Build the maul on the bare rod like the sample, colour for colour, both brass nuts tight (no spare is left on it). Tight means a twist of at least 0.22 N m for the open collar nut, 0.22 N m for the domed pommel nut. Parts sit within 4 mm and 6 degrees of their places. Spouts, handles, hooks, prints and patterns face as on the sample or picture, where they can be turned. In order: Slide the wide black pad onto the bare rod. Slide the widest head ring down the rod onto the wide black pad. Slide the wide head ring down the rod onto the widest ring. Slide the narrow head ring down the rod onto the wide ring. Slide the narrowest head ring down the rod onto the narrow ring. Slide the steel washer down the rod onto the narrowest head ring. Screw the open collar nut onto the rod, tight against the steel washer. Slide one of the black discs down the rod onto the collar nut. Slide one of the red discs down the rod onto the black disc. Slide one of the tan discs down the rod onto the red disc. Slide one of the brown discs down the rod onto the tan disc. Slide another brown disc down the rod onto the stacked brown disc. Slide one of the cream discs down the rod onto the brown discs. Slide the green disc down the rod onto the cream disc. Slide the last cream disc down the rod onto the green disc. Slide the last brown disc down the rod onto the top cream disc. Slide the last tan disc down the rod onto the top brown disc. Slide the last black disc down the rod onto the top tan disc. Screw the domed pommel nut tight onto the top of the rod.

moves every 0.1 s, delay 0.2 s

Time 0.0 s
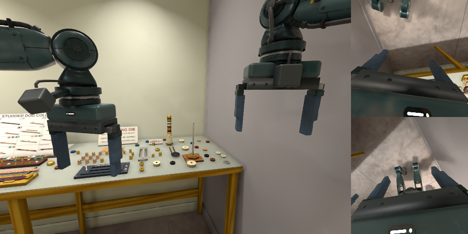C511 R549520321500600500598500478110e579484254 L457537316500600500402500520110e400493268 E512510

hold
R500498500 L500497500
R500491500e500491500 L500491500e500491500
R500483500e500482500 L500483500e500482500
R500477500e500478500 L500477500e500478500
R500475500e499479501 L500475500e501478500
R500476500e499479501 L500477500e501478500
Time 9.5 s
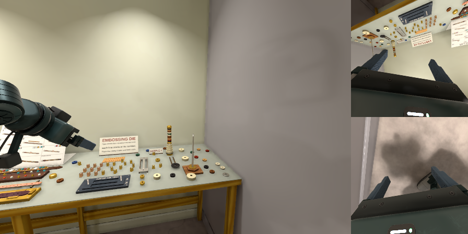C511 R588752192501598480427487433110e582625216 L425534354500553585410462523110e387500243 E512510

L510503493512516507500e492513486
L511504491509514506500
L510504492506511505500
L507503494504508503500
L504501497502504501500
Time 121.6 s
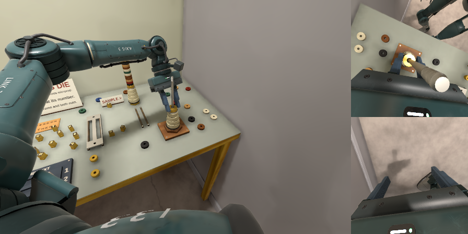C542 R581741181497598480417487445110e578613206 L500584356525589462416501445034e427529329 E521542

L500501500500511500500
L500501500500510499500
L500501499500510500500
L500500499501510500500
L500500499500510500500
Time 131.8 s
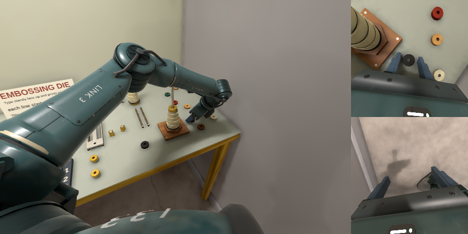C542 R581741181497598480417487445110e577613206 L520610373462586534564498577042e476532328 E521542

hold
hold
hold
L500492500500500500490
L500482499
L500473498
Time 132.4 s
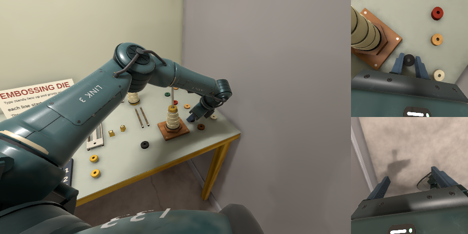C542 R581741181497598480417487445110e577613206 L519610373462586534564498577029e476532328 E521542

L500469497
L499469497500503501500
L499473495500507501500
L500473492500509500500
L500470490500509500500
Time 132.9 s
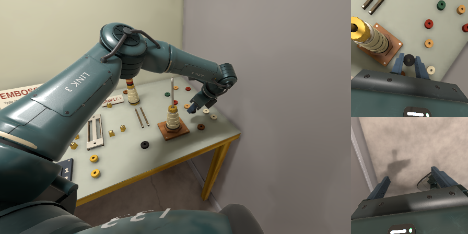C542 R581741181497598480417487445110e577613206 L519595372463586535566498575029e473523328 E521542

L499463487500511500500
L497456484499513500500
L495451483499515500500
L494451484500517500500e474468489
L492455486500518501500
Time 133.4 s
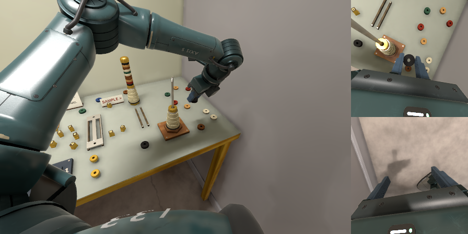C542 R581741181497598480417487445110e577613206 L518575365471586542581498559029e464510326 E521542

L491458487500518501500
L489463490500518500500
L487467493500518500500
L485473496499518500500
L483478498499518500500
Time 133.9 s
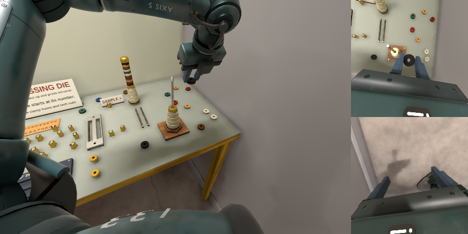C542 R581741181497598480417487445110e578613206 L513552358486585550596499528029e448496321 E521542

L482483501500518500500
L481488503501518500500
L482493505500515500500
L485498505500512500500
L490503504500508501500e484505497
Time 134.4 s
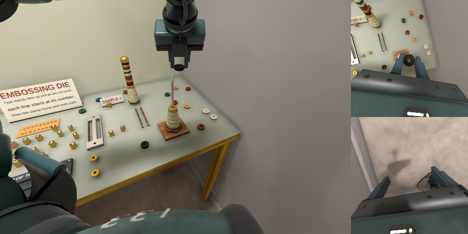C542 R581741181497598480417487445110e578613206 L503542358503585552600500494029e428496317 E521542

L494508502e491503498
Re499500499 L497512501500501500500e495504501
L499514501
L499512501
L500508500
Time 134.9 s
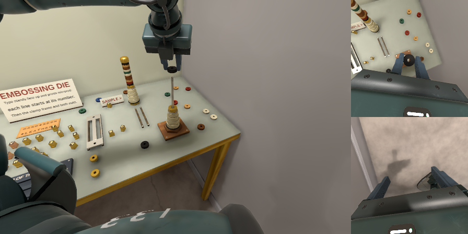C542 R581741181497598480417487445110e578613206 L499545359508585551599500484029e420500316 E521542

L500503500
L500501500
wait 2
L500501499
L500502499
L500507500
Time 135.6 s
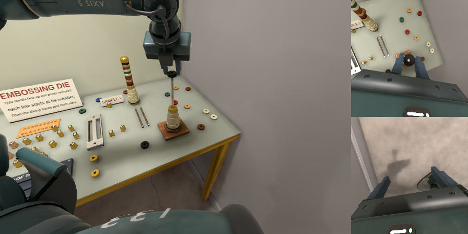C542 R581741181497598480417487445110e577613206 L499548359508585551599500484029e420501317 E521542

L500511500
L500513500
L500511500
L500506500
hold
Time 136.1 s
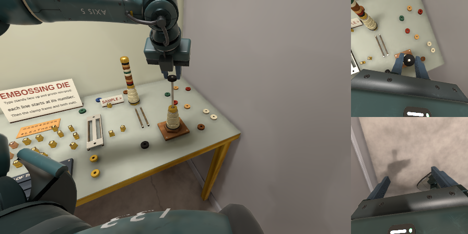C542 R581741181497598480417487445110e577613206 L499552359508585551599500484029e420503318 E521542

hold
L500499500
L500495500
L500494500
L500498500
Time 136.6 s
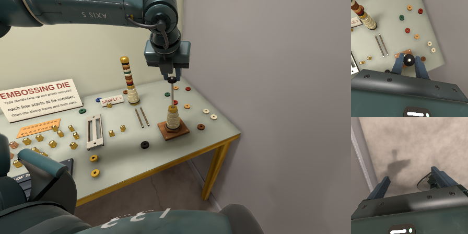C542 R581741181497598480417487445110e577613206 L499553359508585551599500484029e420503318 E521542

L500504500
L500509500
hold
L500502500
hold
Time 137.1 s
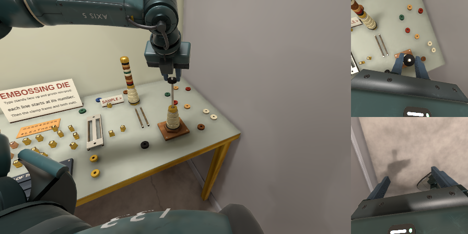C542 R581741181497598480417487445110e577613206 L499554359508585551599500484029e420503318 E521542

hold
L500507500
L500514500
L500524500e501505503
L500531500
L500537500
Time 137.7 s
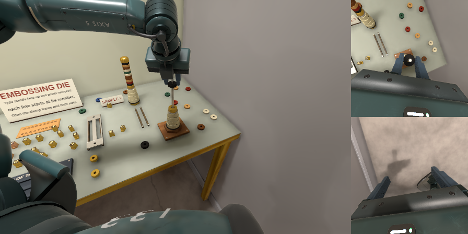C542 R581741181497598480417487445110e577613206 L499558359508585551599500484029e420505319 E521542

L500539500
L500533500
L500525500
L500516500
L500509500
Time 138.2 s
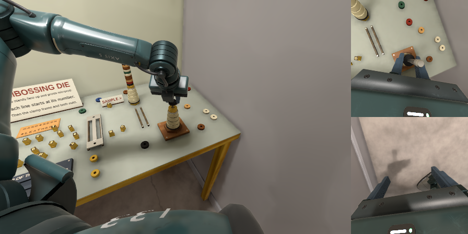C542 R581741181497598480417487445110e578613206 L499577359508586551599500484029e421511323 E521542

L500504500
hold
hold
L500501500500500500513
hold
hold
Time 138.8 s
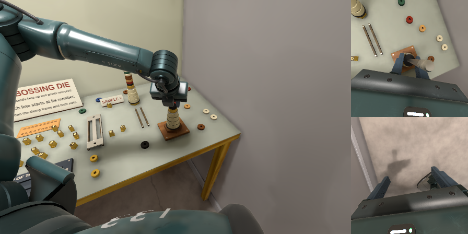C542 R581741181497598480417487445110e578613206 L499580359509586551599500484029e422513324 E521542

L500500500
L499498496e500495498
L498495490
L497490482
L494487477
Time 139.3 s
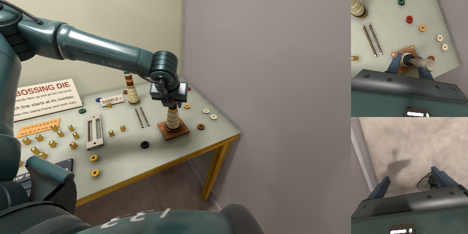C542 R581741181497598480417487445110e578613206 L499580358509586551599500484042e422513323 E521542

L488488480500501500500
L479494490499503500500
L469500501499506500500
L460503509500508501500e455517477
L459505518500510501500e455521474
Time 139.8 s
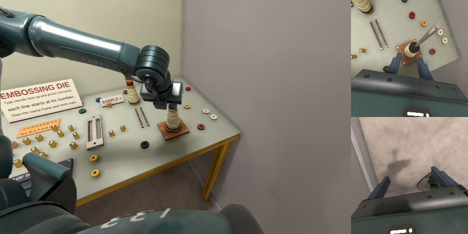C542 R581741181497598480417487445110e578613206 L493575350510586551598500482042e414511319 E521542

L463508527500513500500e462524475
L475511537500512500500e480519487
L491513543500508500500e500513504
L506515546500505501500
L517515546501504500500
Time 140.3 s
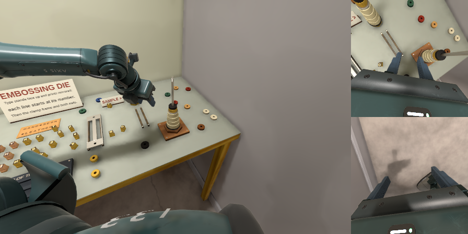C542 R581741181497598480417487445110e577613206 L475579362519586548593500463042e394522308 E521542

L524513543501504500500
L529513541501503500500
L532512540500503500500
L534512538500503500500
L535513536501502500500e546506521
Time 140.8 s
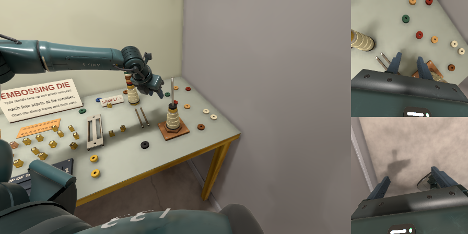C542 R581741181497598480417487445110e577613206 L483586386522586546590501456042e409524320 E521542

L535515533501502500500e546510518
L528519526500502500500e539514513
L518524516
L510522508
L505515502
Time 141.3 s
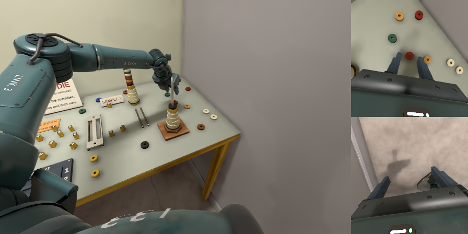C542 R581741181497598480417486445110e577613206 L500594404524586545588501452042e432529331 E521542

L502508500
hold
L500501499
hold
hold
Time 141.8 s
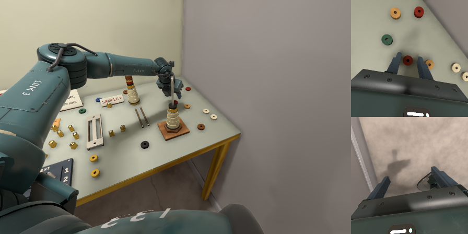C542 R581741181497598480417487445110e578613206 L503602406524586545587501451042e436533332 E521542

L500506500
L500512499
L500516499
L500515499
L500513500
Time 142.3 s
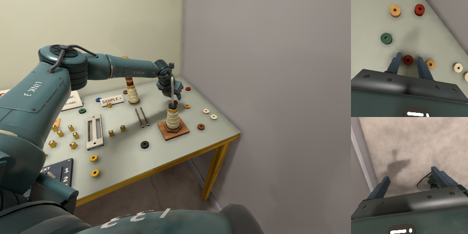C542 R581741181497598480417487445110e578613206 L502604406524586545587501451042e436534332 E521542

L500508500
L500504500
hold
hold
L500500500500501500481
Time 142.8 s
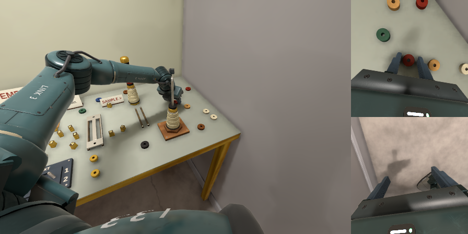C542 R581741181497598480417487445110e578613206 L503610406524586545587501451042e437537332 E521542

hold
hold
hold
hold
hold
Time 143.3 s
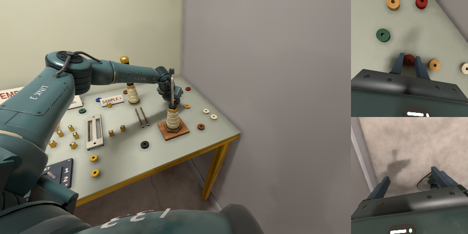C542 R581741181497598480417487445110e578613206 L503610406525586545587501451030e437537332 E521542

L500492500500500500490
L500483499
L500471498
L500461496500499500500
L500455490500497500500
L499453485500495500500e488471493
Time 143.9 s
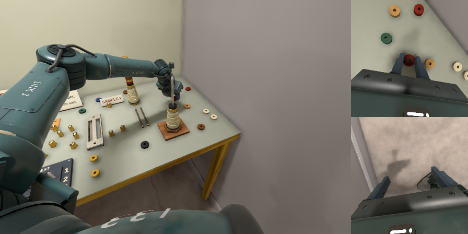C542 R581741181497598480417487445110e578613206 L502601405525586545587501451029e435533332 E521542

L499454481500495500500e488471492
Re500500500 L499455479500495500500e488474491
L499456478500495500500e489476490
L499456477499495500500e491477490
L499456475499495500500
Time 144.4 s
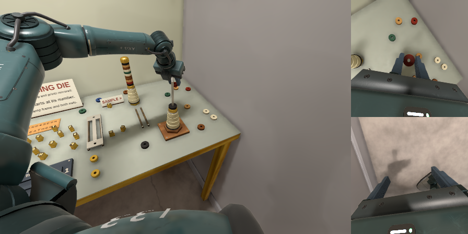C542 R581741181497598480417487445110e577613206 L502576396521585548591501459029e429519328 E521542

L499458473500495500500
L498460470500494500500
L498462468499493500500
L499466464499492500500
L499473461500492501500e497479487
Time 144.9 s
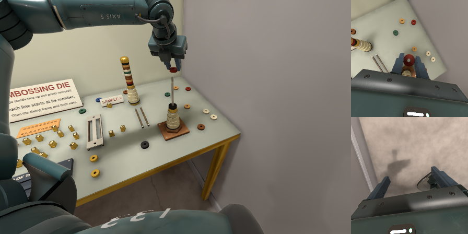C542 R581741181497598480417487445110e577613206 L500552381516585550595501469029e423508322 E521542

L498481463500492501500e497482488
L498490467499493500500e498488491
L499501477499495500500
L500509487
L500513494
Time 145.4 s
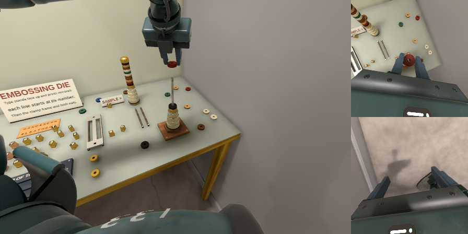C542 R581741181497598480417487445110e577613206 L499542362508585552599501483029e421498316 E521542

L500514498
L500511500
L500507500
L500503500
hold
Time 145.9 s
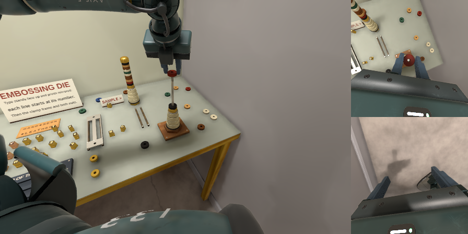C542 R581741181497598480417487445110e577613206 L499548359508586551599501484029e421499316 E521542

hold
L500501500
L500502500
L500507500
L500511500
L500513500
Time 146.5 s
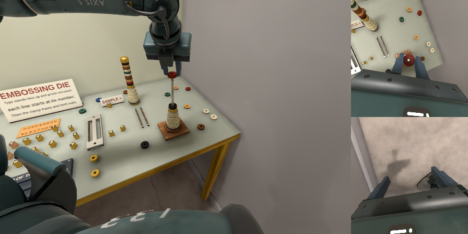C542 R581741181497598480417487445110e577613206 L499549359508586551599501484029e420500316 E521542

L500511500
L500506500
L500502500
hold
hold
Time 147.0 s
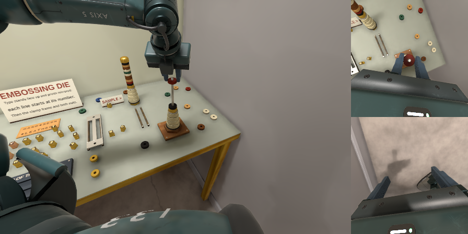C542 R581741181497598480417487445110e577613206 L499554359508586551599501484029e420502317 E521542

L500508500
L500518500
L500532501e502508505
Re500500500 L500540501e504510507
L500540500
L500534500
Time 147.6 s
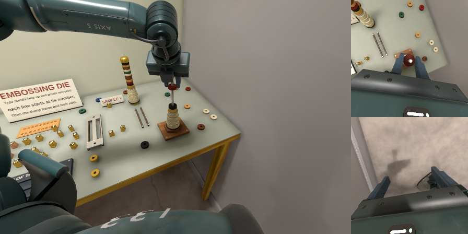C542 R581741181497598480417487445110e578613206 L499562359508586551599501484029e421504319 E521542

L500524500
L500514500
L500506500
hold
hold
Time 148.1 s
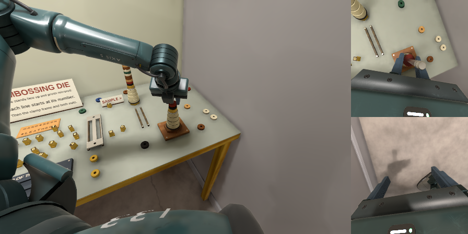C542 R581741181497598480417487445110e577613206 L499578359508586551599500483029e422510322 E521542

L500500500
hold
hold
hold
L500500500500500500513
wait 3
L500499498
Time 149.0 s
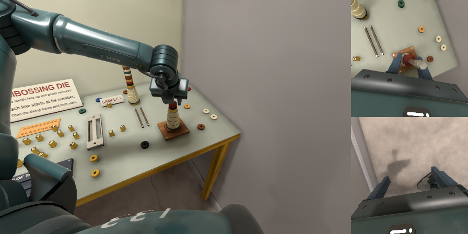C542 R581741181497598480417487445110e577613206 L499578359508586551599500483042e422510323 E521542

L499496491
L497491483
L496485477
L497478478500501500500
L499467487500504500500
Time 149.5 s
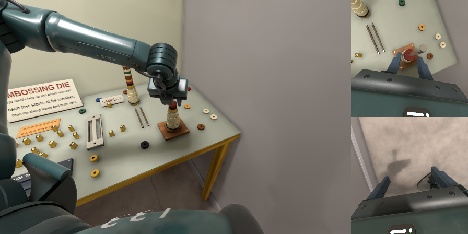C542 R581741181497598480417487445110e577613206 L498575354508586551599500483042e421509322 E521542

L501459497499508500500e489486487
L503454504500509500500
L505452510500510500500
L507454517500512500500
L510461526500514500500
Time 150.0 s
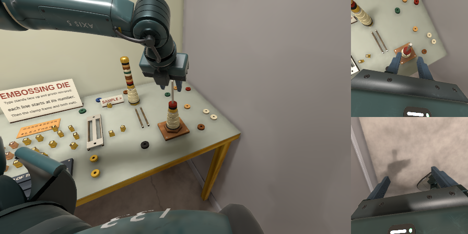C542 R581741181497598480417487445110e577613206 L499554351514585550596501472042e416502316 E521542

L515474535500515500500
L518489541500515500500e517503510
L518506542501515500500e518508513
L517520540501514500500
L515532536501513500500
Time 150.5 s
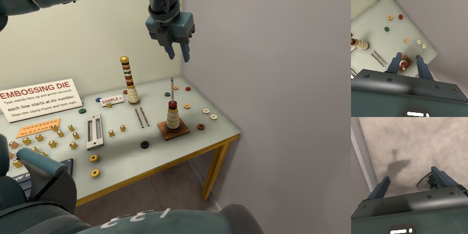C542 R581741181497598480417486445110e578613206 L506540368526586544586501448042e420502317 E521542

L513540530501512500500
L510545525501511500500
L509547521500510500500
L508548518500510500500
L507548517501510500500
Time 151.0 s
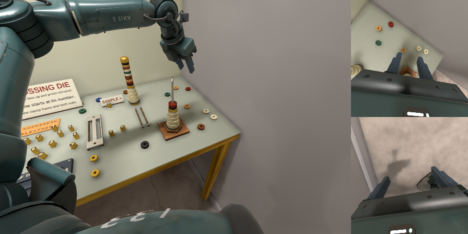C542 R581741181497598480417487445110e578613206 L514559385535586537571501430042e428513326 E521542

L507548517501510500500e513524509
L507547516500510500500
L507547514500510500500
L505545512501508500500
L503538507501504500500
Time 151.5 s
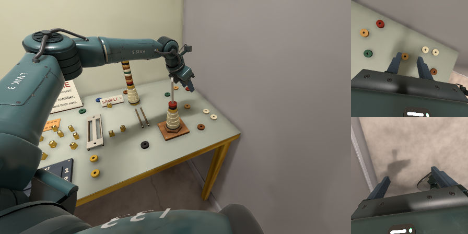C542 R581741181497598480417487445110e577613206 L518585394541586529556501417042e435527331 E521542

L501528503
L501518501
L500510501500500500500
hold
hold
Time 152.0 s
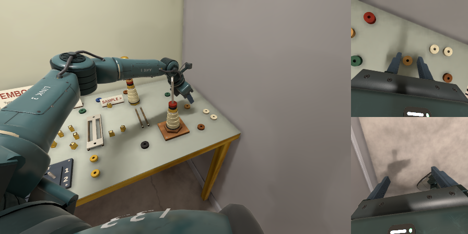C542 R581741181497598480417487445110e577613206 L519601397543586528551502414042e440538333 E521542

hold
L500500500
hold
L500505499
L499510499
L499515499
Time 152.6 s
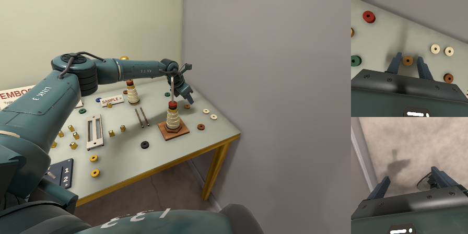C542 R581741181497598480417487445110e577613206 L519602397543586527551502414042e440539333 E521542

L500516500
L500514500
L500509500
hold
L500501500
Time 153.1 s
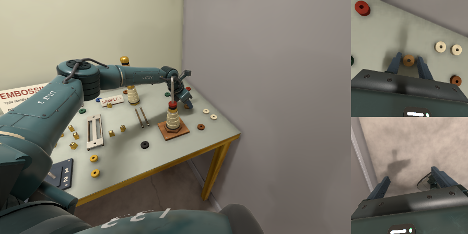C542 R581741181497598480417487445110e577613206 L519609397543586527552501414042e441542333 E521542

L500500500500500500481
hold
hold
hold
hold
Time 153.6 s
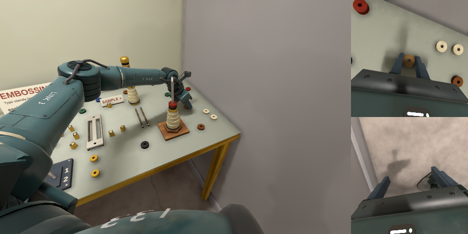C542 R581741181497598480417487445110e577613206 L519610397543586527551501414030e441543333 E521542

hold
L500493500500500500490
L500483500
L500471499
L498465499
L497466498500497500500
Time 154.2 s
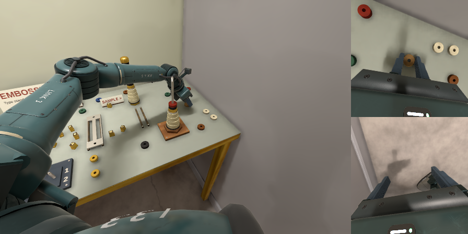C542 R581741181497598480417487445110e577613206 L519605396543586527551502414029e440541333 E521542

L496471497500493500500
L494469495500490500500e490476496
L491464493500489500500e489472495
L489458490500487500500
L488456486499485500500
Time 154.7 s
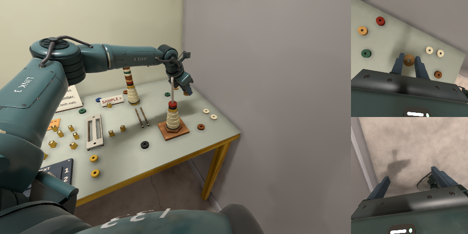C542 R581741181497598480417487445110e577613206 L517587395540586533561502421029e435530332 E521542

L488455483499483500500
L487456480500483500500
L487459476500483500500
L487462473499482500500
L487466470499482500500e491474485
